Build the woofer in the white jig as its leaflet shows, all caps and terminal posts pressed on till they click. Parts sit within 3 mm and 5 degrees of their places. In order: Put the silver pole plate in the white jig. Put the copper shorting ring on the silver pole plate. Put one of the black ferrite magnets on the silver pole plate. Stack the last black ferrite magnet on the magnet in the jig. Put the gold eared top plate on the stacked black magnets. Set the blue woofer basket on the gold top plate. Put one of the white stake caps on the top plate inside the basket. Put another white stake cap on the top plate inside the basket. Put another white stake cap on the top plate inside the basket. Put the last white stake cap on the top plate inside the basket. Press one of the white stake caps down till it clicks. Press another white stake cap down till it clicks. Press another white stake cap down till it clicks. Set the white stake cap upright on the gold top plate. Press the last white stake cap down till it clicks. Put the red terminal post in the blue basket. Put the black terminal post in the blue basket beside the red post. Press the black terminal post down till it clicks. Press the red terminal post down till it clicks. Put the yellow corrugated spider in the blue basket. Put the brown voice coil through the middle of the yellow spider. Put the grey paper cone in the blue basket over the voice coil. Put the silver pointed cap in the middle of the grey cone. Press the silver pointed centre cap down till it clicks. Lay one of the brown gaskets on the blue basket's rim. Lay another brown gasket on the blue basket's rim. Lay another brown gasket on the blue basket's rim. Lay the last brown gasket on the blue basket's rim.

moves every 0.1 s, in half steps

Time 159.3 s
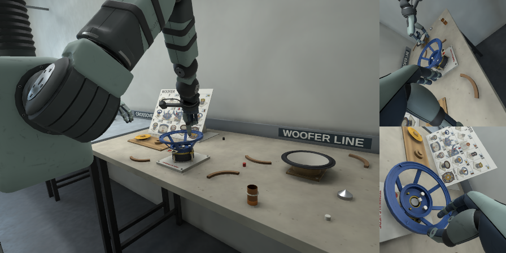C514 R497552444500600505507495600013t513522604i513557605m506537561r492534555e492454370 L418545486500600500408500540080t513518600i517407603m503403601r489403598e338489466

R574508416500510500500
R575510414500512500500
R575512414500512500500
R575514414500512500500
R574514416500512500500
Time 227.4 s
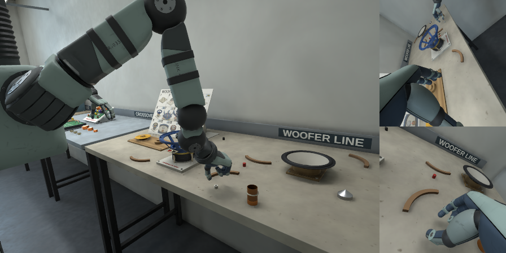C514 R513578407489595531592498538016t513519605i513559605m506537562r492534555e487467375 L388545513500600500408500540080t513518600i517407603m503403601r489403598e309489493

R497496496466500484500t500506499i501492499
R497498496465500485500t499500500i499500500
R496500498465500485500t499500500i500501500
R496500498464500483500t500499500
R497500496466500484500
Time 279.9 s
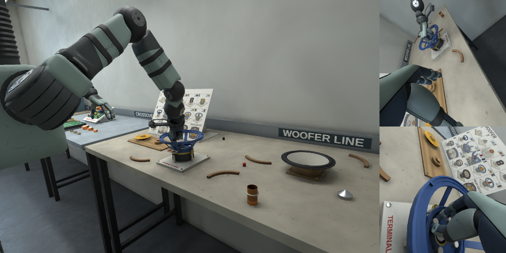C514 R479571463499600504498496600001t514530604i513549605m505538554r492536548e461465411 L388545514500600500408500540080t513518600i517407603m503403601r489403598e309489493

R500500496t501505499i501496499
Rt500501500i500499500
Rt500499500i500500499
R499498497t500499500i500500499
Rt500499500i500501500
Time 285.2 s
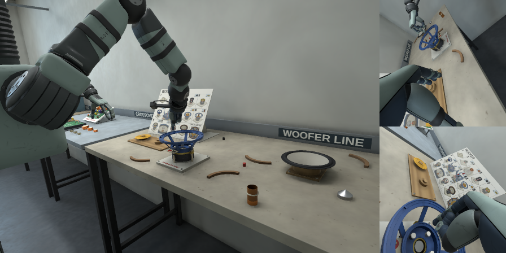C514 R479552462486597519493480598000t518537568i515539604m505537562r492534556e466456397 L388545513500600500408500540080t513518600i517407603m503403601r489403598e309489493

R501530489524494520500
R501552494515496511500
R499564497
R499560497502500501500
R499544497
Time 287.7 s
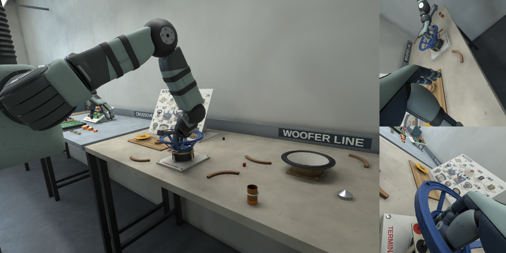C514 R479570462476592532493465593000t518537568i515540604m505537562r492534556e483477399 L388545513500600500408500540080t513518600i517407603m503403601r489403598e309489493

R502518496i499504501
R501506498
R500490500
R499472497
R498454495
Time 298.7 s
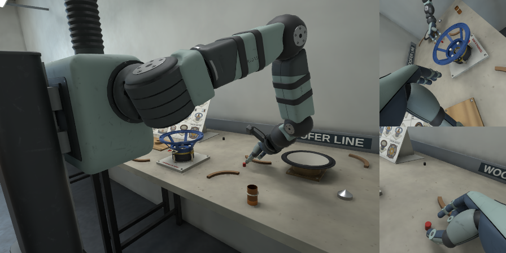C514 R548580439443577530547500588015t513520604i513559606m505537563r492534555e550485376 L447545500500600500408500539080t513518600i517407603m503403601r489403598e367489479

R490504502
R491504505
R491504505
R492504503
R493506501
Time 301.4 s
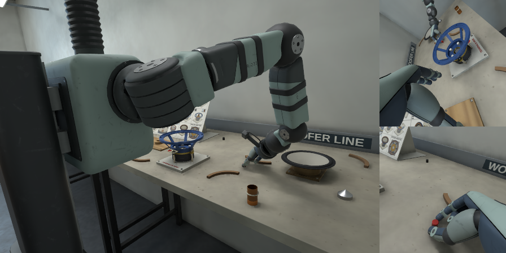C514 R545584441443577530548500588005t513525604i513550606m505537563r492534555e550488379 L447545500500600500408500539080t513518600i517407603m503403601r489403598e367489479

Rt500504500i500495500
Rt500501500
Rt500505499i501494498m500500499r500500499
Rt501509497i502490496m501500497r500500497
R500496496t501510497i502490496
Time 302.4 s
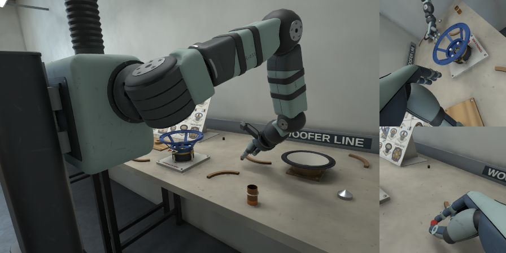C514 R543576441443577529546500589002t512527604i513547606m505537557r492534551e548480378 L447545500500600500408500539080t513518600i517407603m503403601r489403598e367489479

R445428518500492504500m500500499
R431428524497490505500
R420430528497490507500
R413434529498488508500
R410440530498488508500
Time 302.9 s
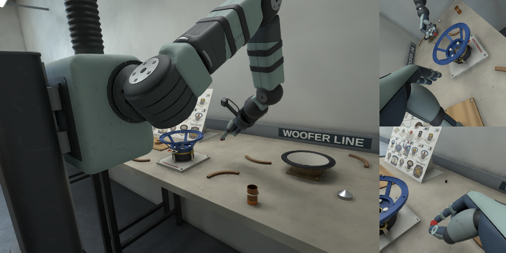C514 R524558448437574523538504592002t512527604i513546606m505537556r492535551e537464380 L447545500500600500408500539080t513518600i517407603m503403601r489403598e367489479

R407446533498488508500
R404452534498486508500
R401460535498486508500
R401470535498486508500t501506499
R402490533497486510500
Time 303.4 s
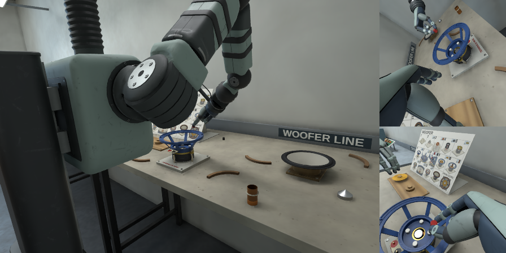C514 R498546457429570513527509596002t512527604i513546606m505537556r492535551e524457386 L447545500500600500408500539080t513518600i517407603m503403601r489403598e367489479

R409510532498488508500
R434538522497492505500
R462556510498496504500
R486558502
R498546499
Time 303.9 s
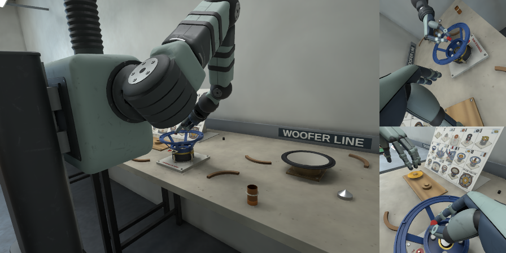C514 R483556462425566507520512597002t512527605i513547606m505537556r492535551e521465397 L447545500500600500408500539080t513518600i517407603m503403601r489403598e367489479

R502526496501500498500
hold
hold
hold
R493506492
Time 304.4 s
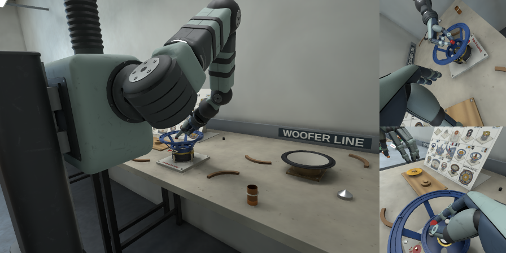C514 R483559462426567507520512597002t512527605i513547606m505537556r492535551e522467398 L447545500500600500408500539080t513518600i517407603m503403601r489403598e367489479

R487512485500498500500
R483516481e495510511
R484514481e493508510
R483514481
R483514481
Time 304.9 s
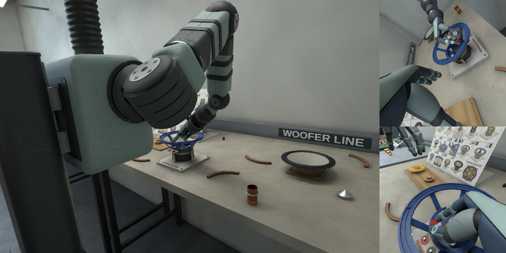C514 R479563458426567506519512597002t512527605i513547606m505537556r492535551e521469400 L447545500500600500408500539080t513518600i517407603m503403601r489403598e367489479

R484514481
R490512484
R494506490
hold
hold
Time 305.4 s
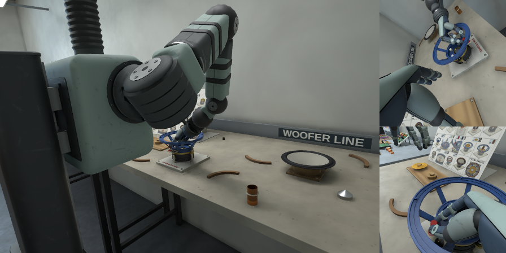C514 R477566455426567506519512597002t512527605i513547606m505537556r492535551e521471401 L447545500500600500408500539080t513518600i517407603m503403601r489403598e367489479

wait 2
R498500495
R498504495
R496506494
R498504495
R498504495
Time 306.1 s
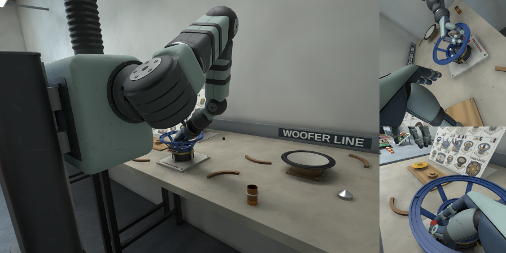C514 R476567455426567506519512597002t512527605i513547606m505537556r492535551e521471402 L447545500500600500408500539080t513518600i517407603m503403601r489403598e367489479

R499504497
R501504498
hold
R499498497t502506498
Rt502507498i501494498
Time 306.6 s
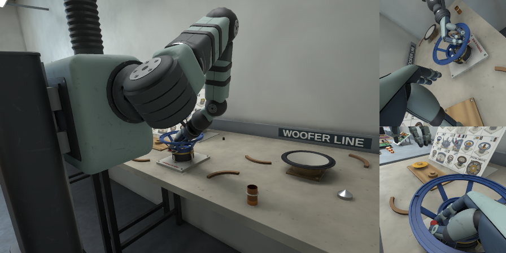C514 R476567455426567506519512597002t512527605i513546606m505537556r492535551e521472402 L447545500500600500408500539080t513518600i517407603m503403601r489403598e367489479

hold
R502500496r500500499
hold
hold
hold
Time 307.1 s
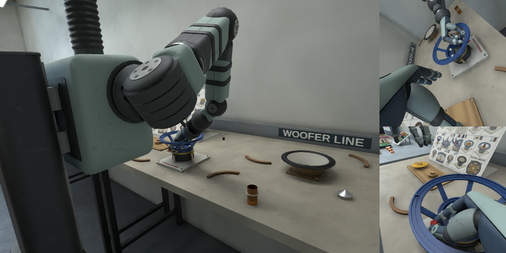C514 R476567455426567506519512597002t513527605i514546606m505537556r492535550e521472402 L447545500500600500408500539080t513518600i517407603m503403601r489403598e367489479

Li500497498m500503500
Lt500498501i499499499m500522501r500512502
Lt500496502i497502500m501545490r500536499
Lt500494503i496503501m502552470r501557477
Lt500494503m502537465r502550457
Lt500496502i498500500m501517472r502528463
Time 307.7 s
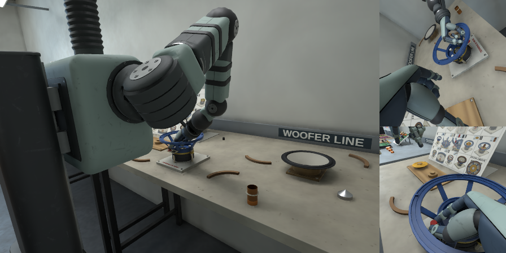C514 R476567455426567506519512597002t513527605i514546606m505537556r492535550e521472402 L447545500500600500408500539065t513513602i513411604m504458577r490460579e367489479

Lm501505489r501507480
Lm500502494r501501494
Rt501506498i501495498m500500499 Lt500499500i500501500r500500495
Rt500503499i500498499 L510494498497494501500t500496501i500504501
Rt500499500i500501500m500500501 L522490500495484502500t500493501i500507501
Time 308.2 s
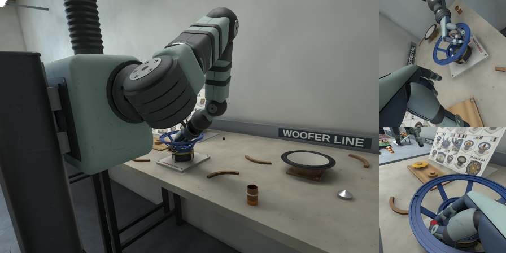C514 R476567455426567506519512597002t513527604i514546606m505537556r492535550e521472402 L447545500500600499408500538059t513509603i513413604m505463563r492467556e368489479

Rm500500501 L537492502495476502500t500490501i500509501
Rt500499500i500501500 L545500504492470503500t500489501i500510501
Ri499502500 L550506506490466502500t500489500i500510500
Rt500498500i499503500 L552508507488462501500t500489500i500511500
R499498497t501496500i499507500r500500501 L553510505489462499500t500489500i500511500
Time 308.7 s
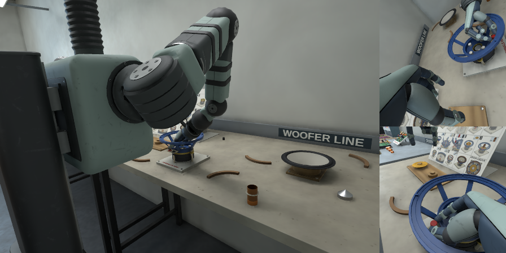C514 R476567455426567506519512597005t513524605i513547605m505537557r492535550e521472402 L459545502499600491401500511036t513494605i513428605m505463563r491467555e374485482

Ri499510500m500500502r500499503 L553512505489462499500t500489500i500511500
R499496497t500498500i499510500r500499504 L555512506489462499500t500491500i500510500
R502496496i499509500r500499504 L555512506487462498500t500492500i500505500
R502494496t500501500m500500504r500500503 L552514507488462497500t500498500i500504500
R501492498t500504499i500499500 L550514506489462495500t500497500
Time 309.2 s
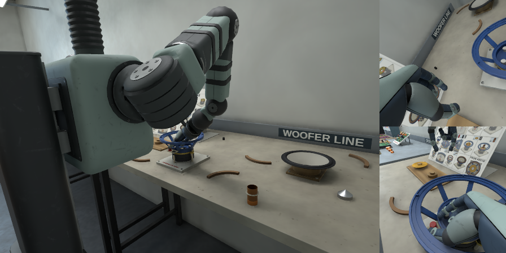C514 R477567455426567506519512597012t513522605i513558605m505537559r492534554e521471402 L473549504504598481403500477017t513481605i513440605m505464563r491467555e383483485

R500490500t500509498i501492499m500500502r500501500 L550514506491462496500t500497499i500506499m500500499
R502490501t500501500i500500501r500500499 L550516506491462496500t500500499i500501500
R508486506t500499500i500500501m500500501r500500501 L550516506489462495500t500499500
R515482511i500501500 L550516506490462493500
R524476520t500504499i500494498m499500500r500500501 L550516506490462493500m500500501
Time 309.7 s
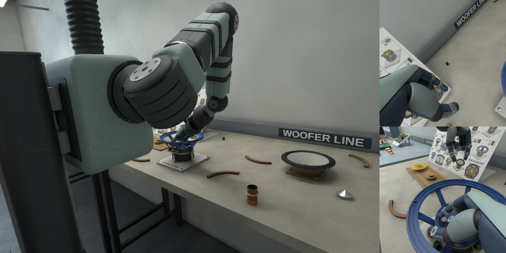C514 R478564457426567506519512597008t513525604i513556606m505537562r492534555e520469401 L487554506516596475416500445015t513480604i513442605m505464562r491467555e394483488

R531466528t500500501i500498500m499500500 L549516508491462491500
R536450517499502497500t500502500i500496500 L549518508493464492500e546516511
R538434494497502492500t500505499i501494499m500500498r500500498 L548518507494464490500
R553438468497502483500t500498500i500501500m501500500r500499500 L548518505494462490500
R573454449496504476500r500500501 L547516505494462490500
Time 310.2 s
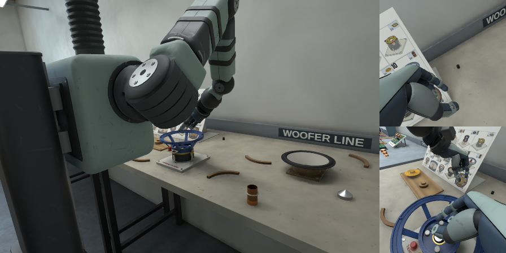C514 R489551458430571506521512597001t513529604i514549604m505537561r492534554e519458392 L500559509532592476439500421014t513479605i513442605m505464563r491467555e406486491

R589468439496504471500r500500501 L548518505494462490500
R594476439494504471500m500500501 L548520507494462488500
R593480440494504471500 L547520509496462489500
R591482439495504469500 L546520511496462489500
R592484438495502469500 L545520508497462488500
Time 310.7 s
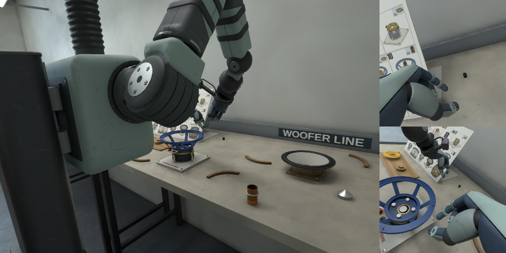C514 R514546443452588505528509596007t513525604i513553605m506537562r492534556e516447378 L514564512547587485470500405014t513479605i513442605m505464563r491467555e422490490

R592486438495502469500 L543522507497462488500
R592488438495502469500e489484477 L544522510499462488500
R589490439495502469500 L543522512499462488500
R588494440495502469500 L540524515501462489500
R588496442495500469500 L534526516501464489500
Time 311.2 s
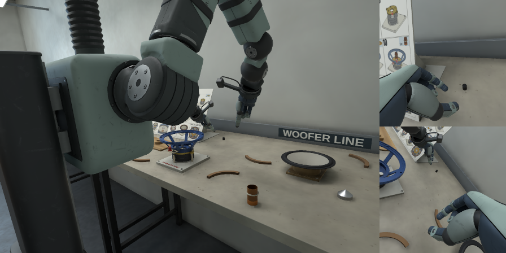C514 R539543428478598502531505595007t513525604i513553605m506537562r492534556e513442370 L526571516558582502504500400014t513479605i513442605m505464563r491467555e439498486

R581498446496500471500 L530524517501468489500
R571500454496500476500 L521522517503472490500
R553506463498500481500 L508520520503476493500
R538512472498500486500 L495518524503484495500
R521510484498502490500 L490512520501490498500
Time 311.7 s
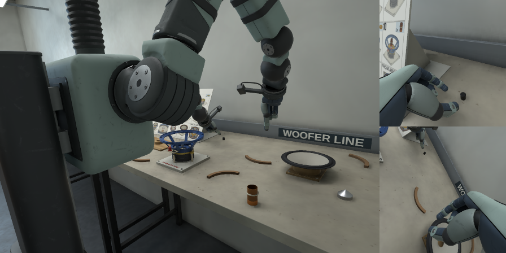C514 R557545417498600500532501595007t513525604i513554605m506537562r492534556e517443367 L531577522561577517527500404014t513479605i513442605m505464563r491467555e450506481

R507504495
hold
R496498498
hold
hold
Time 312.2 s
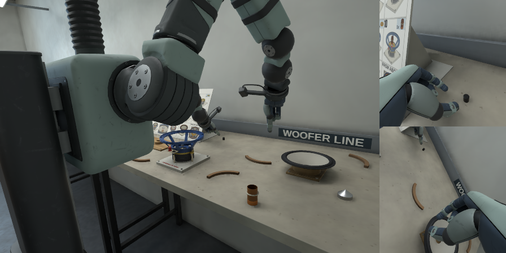C514 R558545416500600499532501595007t513525604i513553605m506537562r492534556e517443367 L530577523561577519529500404014t513479605i513442605m505464563r491467555e450507481

hold
R497498501 L496498500
hold
R496498500
L498498499
hold
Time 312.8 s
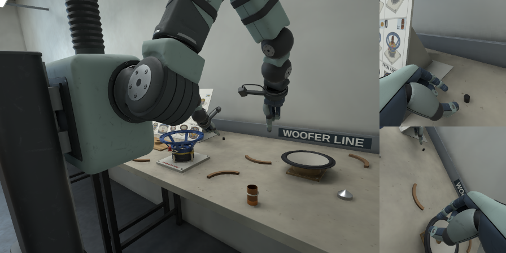C514 R558545417500600499532501595007t513525604i513553605m506537562r492534556e517443367 L530577523561577519529500404014t513479605i513442605m505464563r491467555e450507481

hold
L503500499
L506502501501500498500
L508504502
L508504502
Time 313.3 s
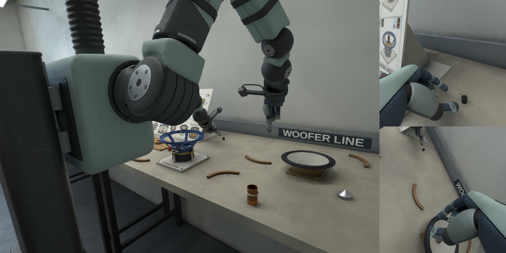C514 R558545417500600499532501595007t513525604i513553605m506537562r492534556e517443367 L531578524562576519529500404014t513479605i513442605m505464563r491467555e451508480

L508504502
L506504501
L506504501
L508502502
L508502502
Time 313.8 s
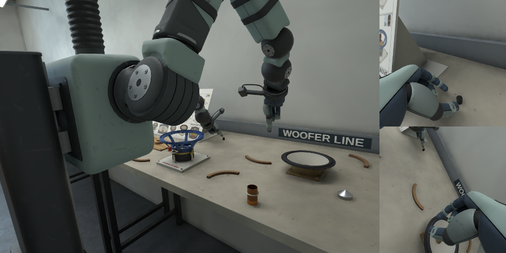C514 R558545417500600499532501595007t513525604i513553605m506537562r492534556e517443367 L534579525562576519529500404014t513479605i513442605m505464563r491467555e454510478

L506504501
L506504501
L506504501
L508502502
L507502503
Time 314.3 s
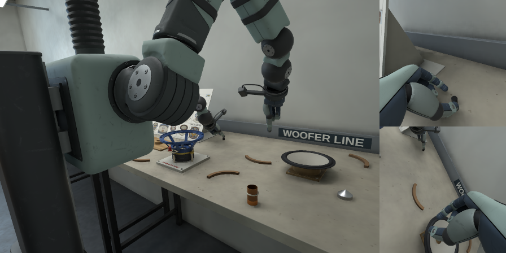C514 R558545417500600499532501595007t513525604i513553605m506537562r492534556e517443367 L537581525562577519529500404014t513479605i513442605m505464563r491467555e456512476

L506504501
L504506500
L504506502
L502508501
L498508499
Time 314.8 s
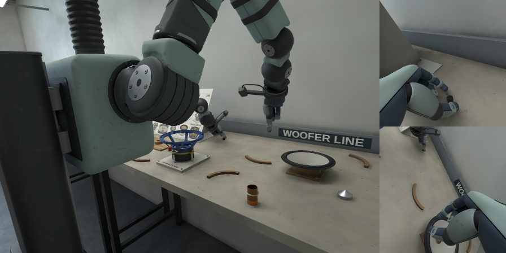C514 R558545416500600499532501595007t513525604i513553605m506537562r492534556e517443367 L538583526562577519529500404014t513479605i513442605m505464563r491467555e458514474

L496508498
L496508498
L496508498
L496506498
L498504499
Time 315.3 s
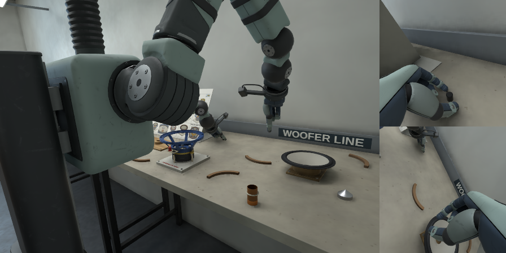C514 R558545416500600499532501595007t513525604i513553605m506537562r492534556e517443367 L538585526562576519529500404014t513479605i513442605m505464563r491467555e459516473

L498504499
L496504498
L496504498
L496498498t499501500
hold
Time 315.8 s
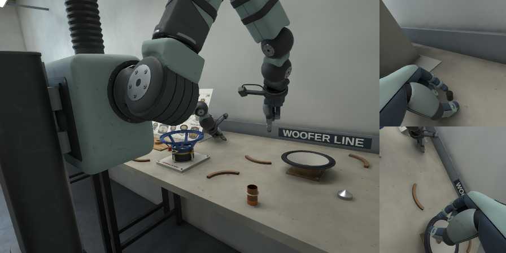C514 R558545416500600499532501595007t513525604i513553605m506537562r492534556e517443367 L538586526562576519529500404014t513480605i513442605m505464563r491467555e459517473

hold
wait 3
L496494498
L496492498t499498500i499502500
Lt500495500i500505500
hold
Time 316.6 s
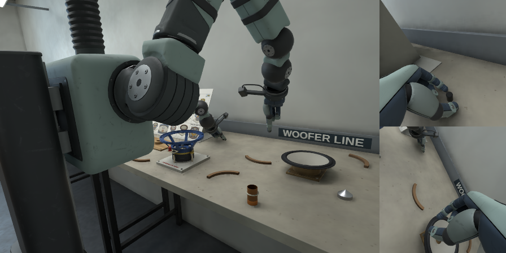C514 R558545416500600499532501595007t513525604i513554605m506537562r492534556e517443367 L538585526562576519529500404012t512478605i513443606m505464563r491467555e459516473

L496496498t500495500i500506500
Lt500495500i500506500
Li501506500
Lt500495500i501506500
Lt500498500
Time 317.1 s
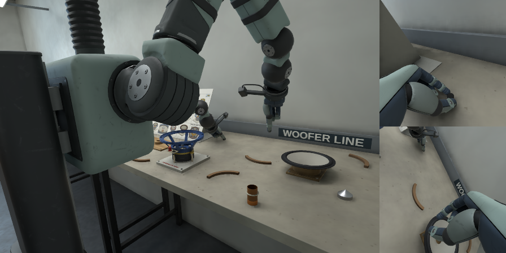C514 R558545416500600499532501595007t513525604i513553605m506537562r492534556e517443367 L538585526562576519529500404003t513472605i513451606m505464563r491467555e459516473

Lt500495498i500505498m500500499
Lt501491497i501509496m500500497r500500498
L498496499
L496484498t501490497i502510497m500500497r500500497
L495470496500502500500t501489497m500500497
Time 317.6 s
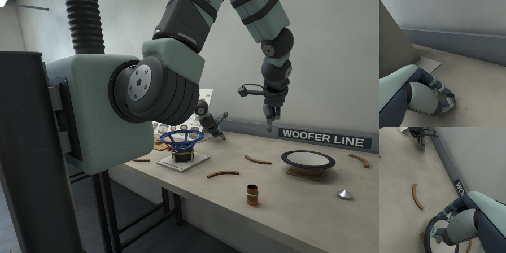C514 R558545417500600499532501595007t513525604i513553605m506537562r492534556e517443367 L538584526562577519529500404001t513472604i513452605m505463560r491467553e459515473

L489456490500506500500r500500498
L482446482499512497500m500500497r500500498
L472442471499522497500i501511496r500500498
L464444460497530496500m500500497r500500498
L456450452497534496500t502490497r500499498
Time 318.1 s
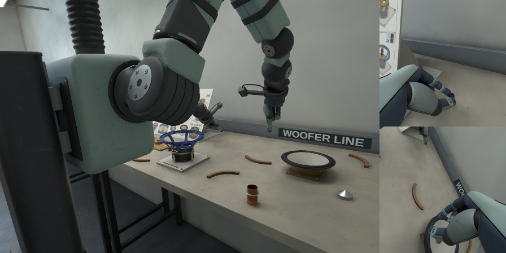C514 R558545416500600499532501595007t513525604i513554605m506537562r492534556e517443367 L533571520565576509515499401000t512471604i513452606m505463556r492467550e446501483

L454456449497538496500
L453460446496538498500m500499498r500499498
L455464445496538498500
L457468446496538498500
L457470446496540498500e422490516
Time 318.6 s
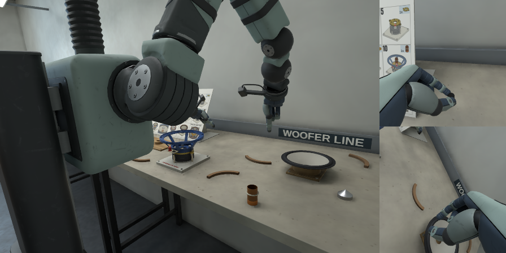C514 R558545417500600499532501595007t513525604i513553605m506537562r492534556e517443367 L522561506566574485481497402001t513471604i513452606m505462553r491465548e424490490

L456472448496538498500r500499499
L456472448495538496500
L457474446495538497500
L457478446496538498500
L457480446496538498500
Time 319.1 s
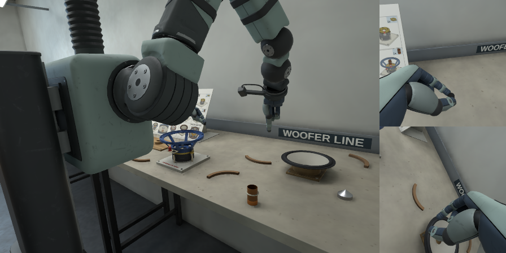C514 R557545417500600499532501595007t513525604i513553605m506537562r492534556e517443367 L510554491558572461449494414001t513471604i513452606m505462553r491464547e405489491

L458480449496538500500
L458482449496538500500
L459484447496538500500
L458488444496538500500
L459490447496538500500
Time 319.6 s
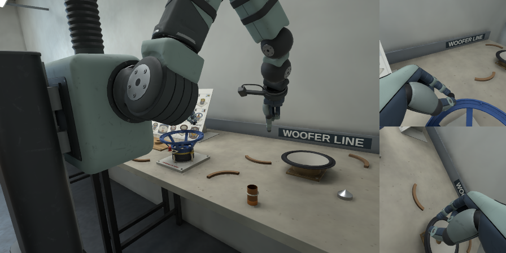C514 R557545417500600499532501595007t513525604i513553605m506537562r492534556e517443368 L499550477541569441423492437001t513471604i513452606m505462553r491464547e393489490

L459492447497538501500
L462496446497538501500
L462502446496538500500e489510499
L464510450495536502500e495512502
L469526458496528503500
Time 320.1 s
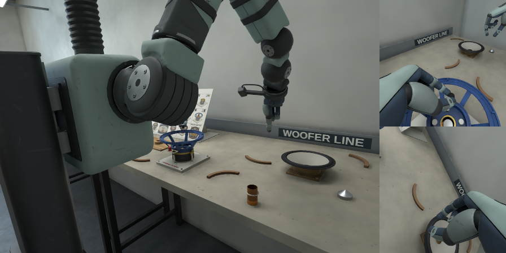C514 R557545417500600499532501595007t513525604i513553605m506537562r492534556e517443368 L488550463518567428406490467001t513471604i513452606m505462553r491464547e389490489

L477540469499520502500
L488546483500512500500
L496542494
L499526497
hold
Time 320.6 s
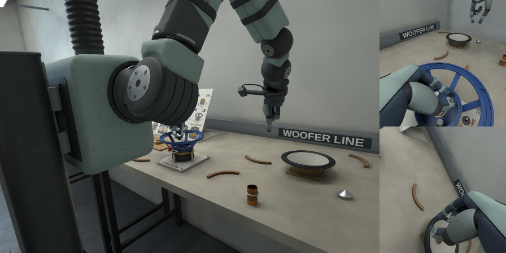C514 R558545417500600499532501595007t513525604i513553605m506537562r492534556e517443367 L485560459511567426403489476001t513471604i513452606m505462553r491464547e391494490

hold
hold
L495506491499502502500
L491516482499504502500
L484520477
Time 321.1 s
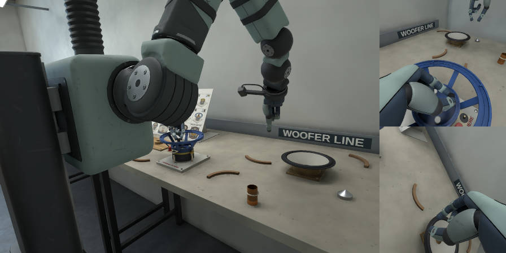C514 R557545417500600499532501595007t513525604i513553605m506537562r492534556e517443367 L484561458509566426403488478001t513471604i513452606m505462553r491464547e392494491

L480518477500502500500
L481516480
L484514483
L490508489
hold
